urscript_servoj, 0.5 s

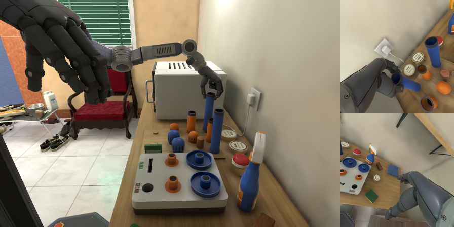R joints 85 104 -35 137 104 -110 81, 291 -269 412, 0 0 -100, 90 -44 0, 96, tips 15 -12 123, 21 106 124, 4 106 125, -13 107 122, -28 104 102. L joints 22 71 -52 39 62 -62 -22, 722 203 200, 0 0 -100, -88 47 0, 30, tips 16 -25 124, 24 -69 126, 6 -70 126, -10 -40 63, -21 -39 57. Torso joints 569. Base. Camera 384 -543 488, 18 89 -43, 98 -20 0
servoj([1.4920, 1.8121, -0.6047, 2.3929, 1.8133, -1.9271, 1.4173]) # right
rq_move(0) # right
set_thumb([0.015, -0.012, 0.123]) # right
set_index([0.021, 0.106, 0.124]) # right
set_middle([0.004, 0.106, 0.125]) # right
set_ring([-0.013, 0.107, 0.122]) # right
set_little([-0.028, 0.104, 0.102]) # right
servoj([0.3771, 1.2440, -0.9123, 0.6831, 1.0777, -1.0781, -0.3802]) # left
rq_move(176) # left
set_thumb([0.016, -0.025, 0.124]) # left
set_index([0.024, -0.069, 0.126]) # left
set_middle([0.006, -0.070, 0.126]) # left
set_ring([-0.010, -0.040, 0.063]) # left
set_little([-0.021, -0.039, 0.057]) # left
set_torso([0.569])
set_base([0.000, 0.000, 0.0000])

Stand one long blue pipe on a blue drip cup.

servoj([1.4931, 1.8118, -0.6027, 2.3937, 1.8145, -1.9279, 1.4173]) # right
servoj([0.4281, 1.3754, -0.9084, 0.9024, 1.1072, -1.2981, -0.2110]) # left
rq_move(214) # left
set_thumb([0.018, -0.050, 0.116]) # left
set_index([0.022, -0.054, 0.122]) # left
set_middle([0.006, -0.055, 0.121]) # left
set_ring([-0.010, -0.040, 0.058]) # left
set_little([-0.021, -0.040, 0.053]) # left
set_base([0.000, 0.000, -0.0001])
